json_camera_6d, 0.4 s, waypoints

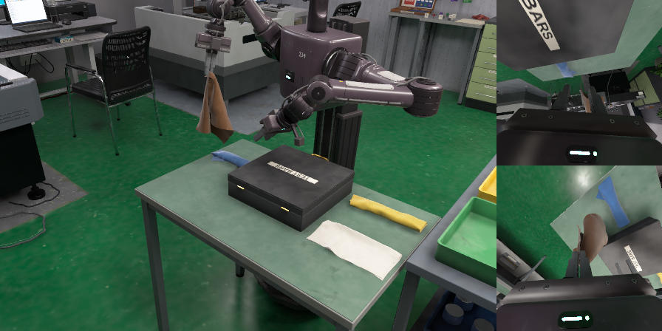R -134 -317 1414, -18 94 30, 93 7 35, 2. L 47 -95 1398, -53 38 76, -79 12 -60, 35. Base. Camera 797, 1 -88 -48
{"right": {"position": [-0.134, -0.317, 1.414], "rotation": [-0.308, -0.343, 0.887, 0.934, 0.067, 0.351], "gripper": 0.002}, "left": {"position": [0.047, -0.095, 1.398], "rotation": [0.322, 0.916, -0.240, -0.788, 0.118, -0.605], "gripper": 0.035}, "base": [0.000, 0.000, 0.000]}

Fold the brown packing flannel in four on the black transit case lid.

{"right": {"position": [-0.133, -0.316, 1.414], "rotation": [-0.298, -0.351, 0.888, 0.938, 0.066, 0.341], "gripper": 0.000}, "left": {"position": [0.046, -0.096, 1.397], "rotation": [0.324, 0.913, -0.247, -0.788, 0.116, -0.605], "gripper": 0.035}, "base": [0.000, 0.000, 0.000]}
